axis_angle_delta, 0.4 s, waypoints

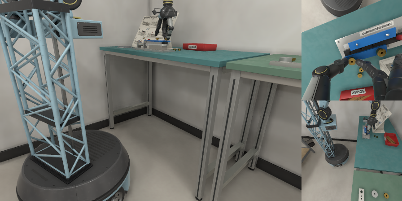R 591 -268 948, 0 0 -100, 65 76 -1, 20, tips 0 -21 176, 30 123 158, 0 21 178, -30 123 159. Base. Camera -510 -825 951, 80 49 -35, 53 -85 1

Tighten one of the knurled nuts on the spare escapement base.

position: 0.1 0.1 0.1; rotation: 0.00 0.00 -1.00 45.9; gripper: 0.4; thumb: 0.0 0.5 0.0; index: 0.0 0.3 -0.3; middle: 0.0 -1.3 -0.2; ring: 0.0 0.4 -0.4
base: 0.0 0.0 0.0
